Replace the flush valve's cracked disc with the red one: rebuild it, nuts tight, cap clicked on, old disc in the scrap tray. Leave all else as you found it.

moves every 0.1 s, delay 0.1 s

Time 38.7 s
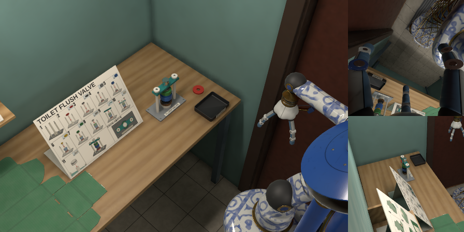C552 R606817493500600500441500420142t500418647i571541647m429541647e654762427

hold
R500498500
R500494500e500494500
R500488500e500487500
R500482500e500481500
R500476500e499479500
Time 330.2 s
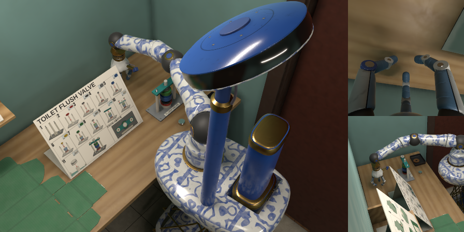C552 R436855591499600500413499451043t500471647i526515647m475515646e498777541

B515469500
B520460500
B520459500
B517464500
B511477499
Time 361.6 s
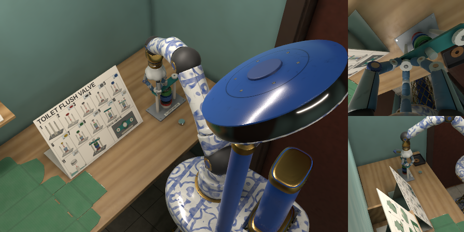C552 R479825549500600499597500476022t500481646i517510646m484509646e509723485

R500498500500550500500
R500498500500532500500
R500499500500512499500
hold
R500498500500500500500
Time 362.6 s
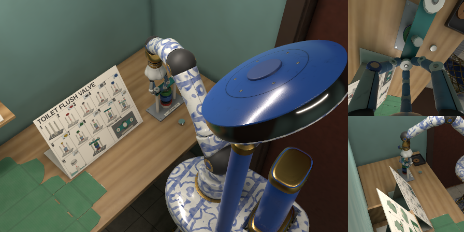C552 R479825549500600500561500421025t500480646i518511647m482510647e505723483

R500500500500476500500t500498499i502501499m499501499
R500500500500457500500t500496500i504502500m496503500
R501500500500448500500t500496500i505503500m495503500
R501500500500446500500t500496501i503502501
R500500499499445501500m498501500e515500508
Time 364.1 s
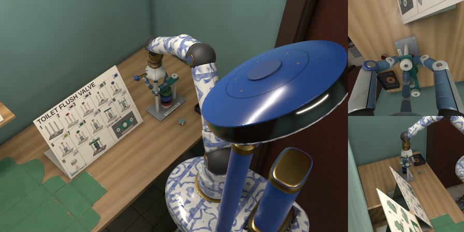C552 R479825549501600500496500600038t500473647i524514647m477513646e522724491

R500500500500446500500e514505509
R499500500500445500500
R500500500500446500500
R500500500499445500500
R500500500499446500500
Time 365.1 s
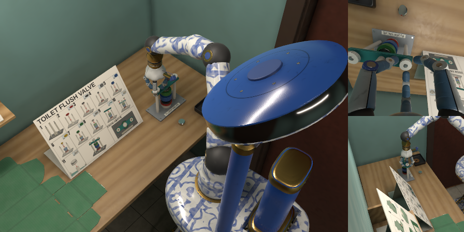C552 R480825550500600500415500447038t500473647i524514647m477513646e535731499

R500501499500450500500
R500501500500468500500
R500501500500488500500
hold
R500499500
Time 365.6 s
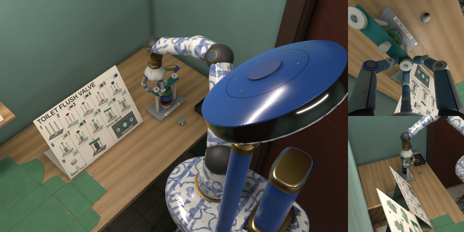C552 R479825549500600500459500409038t500473647i524514647m477513646e538734501

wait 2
R500500500500501500500t500505500i495497500m503498501
R500500500500502500500
R500500500500503500500t500505500i495497500m504497500
R500500500500503500500t500502500i498499500e503502502
R500500500500503500500t500507497i491495496m509495496e503503502
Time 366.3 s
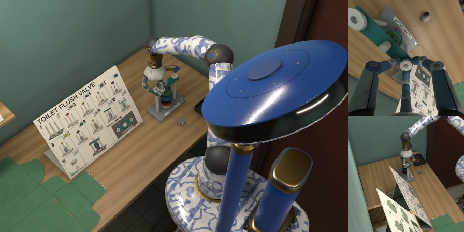C552 R479825550500600500456500410029t500478647i519511647m480512647e538734501

R500500500500506500500t500513494i484491491m516491492
R500499499500523500500t500509496i488493494m511494495
R500499499500543500500t500510496i486492493m512493494
R500499500500552500500t500513494i483491491m514492492
R500499500500555500500t500515493i482490489m517490490
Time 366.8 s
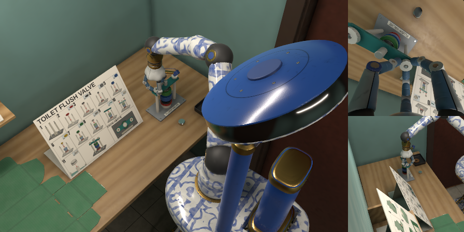C552 R480826550500600500429500430023t500480646i517510646m484509645e537733500

R500499500500555500500t500517492i479488488m519489489
R500499499500555500500t500518491i477487486m522488487
R500499499500554500500t500519490i476486485m523487485e490493494
R500498499500554499500i477486485
R500498500500555499500
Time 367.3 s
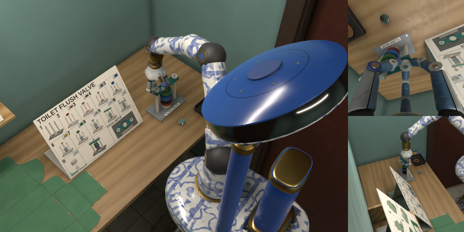C552 R480826550500600499401500511021t500481646i516510645m484508645e530728496

R500499499501555500500
R500498499501554500500
R500498499500554500500e490496494
R500498500500554500500
R500498500501555500500i478485485m524488485
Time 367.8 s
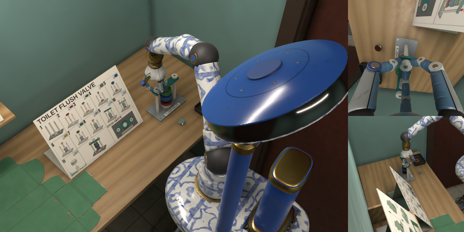C552 R479826550500600499464501593021t500481645i515510645m484509645e524725492

R500498499501555499500
R500498499500555499500
R500498500500554500500e490498495
R500498500501554500500
R500498500501554500500
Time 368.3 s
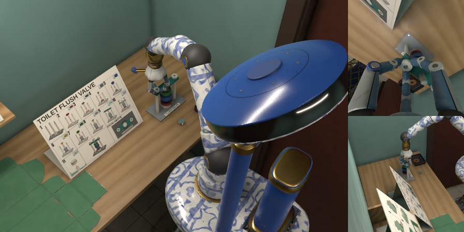C552 R479826549500600499559500581021t500481645i516509646m484509645e517724489

R499498500500554500500
R500498500500554500500
R500498500500555499500
R500498500500555499500i475489485m520482485e489500494
R500498500501554499500i474492485m518479485
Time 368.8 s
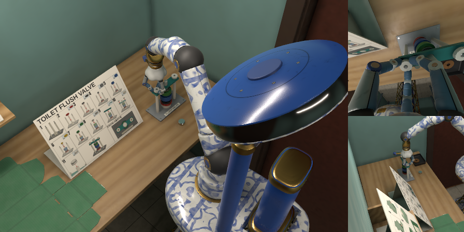C552 R479826549500600499600500495022t500482645i518505645m487514645e510723485

R501498500501555499500i472494485m517477485
R500498500500552499500t500516492i474497487m513478487
R501498500500533500500t500517491i472498486m514477486
R499498499500512500500t500518491i473500487m515474485
Ri474503487m514471484
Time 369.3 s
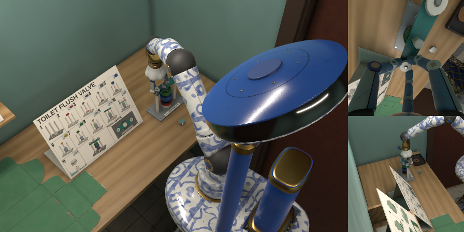C552 R479826550500600500561500421020t500482645i517501644m489516645e505724483

Rt500518490i474504488m513470484
R499498498500500500500t500514493i480500491m512477488
Rt500505498i493500498m505493497
Rt500499500i501500500m500501500
Rt500499500i501501500m499501500
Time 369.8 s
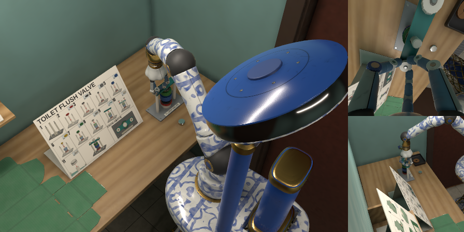C552 R479825550500600500559500419021t500481645i517501645m489516645e505724482

R499499499t500499499i500502499m497500500
Rt500498499i500502499m497500500
Rt500494500i504506500m493501500
Rt500492501i508509501m490500501
Ri507513501m491499501
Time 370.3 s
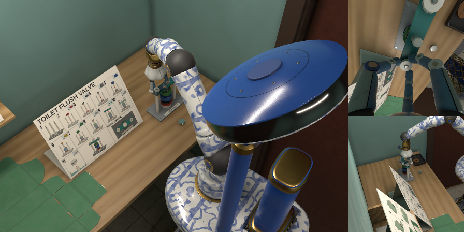C552 R479825549500600500559500420029t500477645i521503645m485518645e505724482

Rt500496501i503508501m493498501
Ri500504501m496498501
hold
R500499500
R500498500
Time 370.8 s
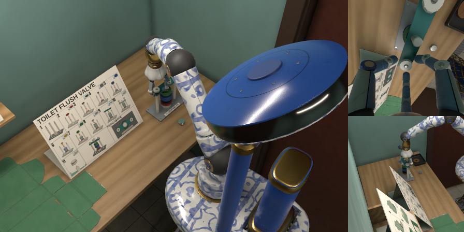C552 R479825549500600500559500420044t500470646i527514646m475516646e505724482

R500497500i499501500
R500493500
R500488500
R500483500
R502481499
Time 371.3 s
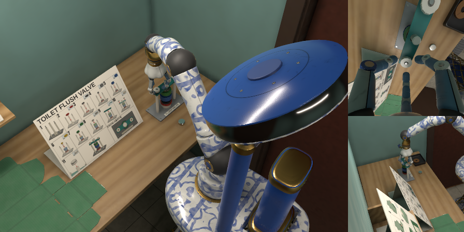C552 R479821549500600500559500420044t500470646i526515647m474515647e505722481

R512483494500499500500
R524490487500497500500
R535503481500494500500e521483489
R539517479500492500500
R538529479499491500500
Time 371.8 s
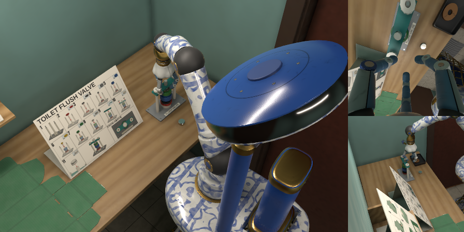C552 R488817545500600500563500422044t500470646i526515647m474515647e511716476

R534536481499491499500
R528542485500491499500
R523546487500490500500
R517548490500491500500
R511548494500493500500
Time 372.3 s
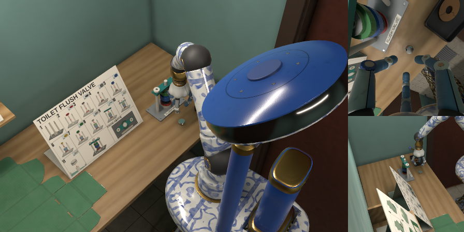C552 R505839535500600500576500435044t500470646i526515647m474515647e516716480

R506541497500495500500
R503531498500497500500
R501516499
hold
R500500500
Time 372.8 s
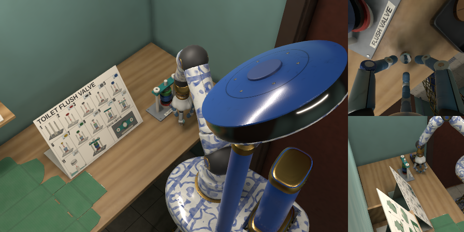C552 R508855534500600499580499440044t500470646i526515647m474515647e515725489

hold
R500501500
R499506500501499500500e503503504
R499511501
R500513500
R500512500
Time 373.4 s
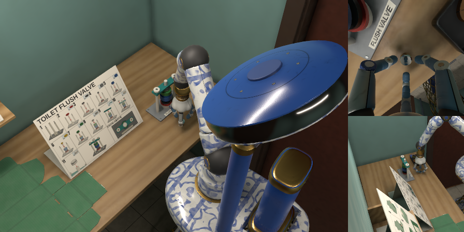C552 R508858534500600500581500441044t500470646i526515647m474515647e516726491

R500511500
R500510500
R500507500
hold
hold
